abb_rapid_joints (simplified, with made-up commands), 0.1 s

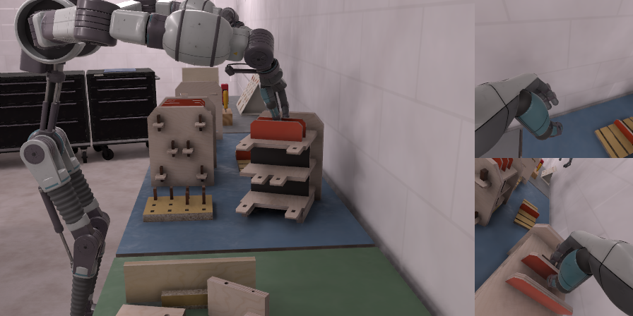R joints 110 63 -110 62 136 -59 -88, 784 -573 284, 23 -7 -97, 38 93 2, 18, tips 21 39 153, 34 77 154, 9 78 155. L joints 129 60 -122 85 118 -38 22, 812 356 416, -1 -47 -88, -100 2 -1, 42, tips 21 -27 153, 34 -89 154, 9 -89 154. Torso joints 542. Base. Camera 549 -2011 565, 7 96 -26, 100 -7 -1
T_ROB_R: MoveAbsJ [110.3,62.9,-109.9,62.4,136.5,-58.5,-88.3], v10, fine, tool0;
T_ROB_R: g_MoveTo 18.3;
T_ROB_R: Set_thumb [21.0,38.7,153.1];
T_ROB_R: Set_index [33.7,77.3,154.4];
T_ROB_R: Set_middle [9.0,77.6,154.6];
T_ROB_L: MoveAbsJ [128.9,59.5,-122.3,85.5,117.6,-37.7,21.9], v10, fine, tool0;
T_ROB_L: g_MoveTo 41.9;
T_ROB_L: Set_thumb [21.0,-26.6,153.3];
T_ROB_L: Set_index [33.8,-89.0,154.4];
T_ROB_L: Set_middle [9.5,-88.8,154.1];
Set_torso [541.8];
Set_base [0.0,0.0,0.0];

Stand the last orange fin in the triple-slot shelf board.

T_ROB_R: MoveAbsJ [111.5,63.2,-109.5,62.9,135.5,-59.4,-87.0], v60, fine, tool0;
T_ROB_R: g_MoveTo 19.0;
T_ROB_R: Set_thumb [21.1,38.4,153.1];
T_ROB_R: Set_index [33.8,77.4,154.4];
T_ROB_R: Set_middle [9.0,78.1,154.6];
T_ROB_L: MoveAbsJ [129.0,59.6,-122.3,85.5,117.6,-37.7,21.9], v10, fine, tool0;
T_ROB_L: g_MoveTo 42.2;
T_ROB_L: Set_thumb [21.1,-26.6,153.3];
T_ROB_L: Set_middle [9.7,-88.6,154.8];
Set_base [-0.2,0.0,0.0];
